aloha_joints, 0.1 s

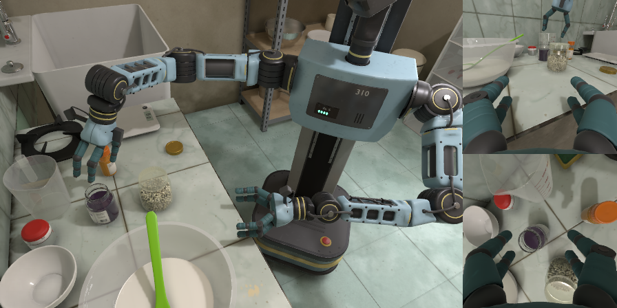R joints 88 72 -67 74 -108 91 -8, 540 -555 154, 31 -19 -93, -95 -15 -28, 83, tips 19 -50 131, 19 50 131, -19 50 131, -19 -50 131. L joints 51 20 -79 98 22 -8 122, 471 -184 57, 36 -93 -11, -93 -36 0, 93, tips 18 55 131, 19 -55 131, -19 -55 131, -19 55 131. Torso joints 462. Camera 931 -73 731, -68 -22 -70, -35 94 4
[0.893, 0.357, -1.377, 1.704, 0.391, -0.146, 2.123, 0.83, 0.018, 0.055, 0.131, 0.019, -0.055, 0.131, -0.019, -0.055, 0.131, -0.019, 0.055, 0.131, 1.529, 1.256, -1.178, 1.293, -1.881, 1.585, -0.142, 0.75, 0.019, -0.050, 0.131, 0.019, 0.050, 0.131, -0.019, 0.050, 0.131, -0.019, -0.050, 0.131, 0.462]

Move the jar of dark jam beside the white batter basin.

[0.894, 0.358, -1.378, 1.703, 0.389, -0.146, 2.127, 0.84, 0.018, 0.055, 0.131, 0.019, -0.055, 0.131, -0.019, -0.055, 0.131, -0.019, 0.055, 0.131, 1.533, 1.249, -1.217, 1.361, -1.921, 1.500, -0.678, 0.74, 0.019, -0.050, 0.132, 0.019, 0.049, 0.131, -0.019, 0.051, 0.131, -0.019, -0.050, 0.131, 0.462]
